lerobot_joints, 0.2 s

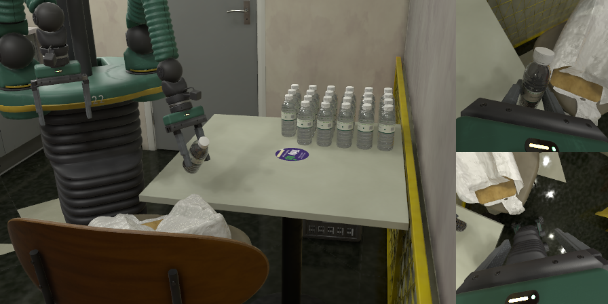R joints -18 6 0 126 0 49 18, 368 -98 1021, 0 0 -100, 0 -100 0, 110. L joints -7 32 -8 132 28 -8 -17, 475 229 872, 39 12 -91, 18 -98 -6, 47. Torso joints 655. Base. Camera 1740 -166 1448, -86 33 -39, 37 93 -4
{"right_j1.pos": -18.3, "right_j2.pos": 5.6, "right_j3.pos": -0.4, "right_j4.pos": 125.6, "right_j5.pos": 0.1, "right_j6.pos": 48.8, "right_j7.pos": 17.8, "right_grip.pos": 100, "left_j1.pos": -7.2, "left_j2.pos": 32.0, "left_j3.pos": -7.7, "left_j4.pos": 132.3, "left_j5.pos": 27.7, "left_j6.pos": -7.7, "left_j7.pos": -17.0, "left_grip.pos": 43, "t1.pos": 654.8, "forward.pos": 0.0, "left.pos": 0.0, "turn_left.pos": 0.0}

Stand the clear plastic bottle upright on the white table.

{"right_j1.pos": -18.3, "right_j2.pos": 5.6, "right_j3.pos": -0.4, "right_j4.pos": 125.6, "right_j5.pos": 0.0, "right_j6.pos": 48.8, "right_j7.pos": 17.8, "right_grip.pos": 100, "left_j1.pos": 3.3, "left_j2.pos": 34.5, "left_j3.pos": -3.5, "left_j4.pos": 131.1, "left_j5.pos": 22.3, "left_j6.pos": -16.1, "left_j7.pos": -15.6, "left_grip.pos": 38, "t1.pos": 654.8, "forward.pos": 0.0, "left.pos": 0.1, "turn_left.pos": 0.0}
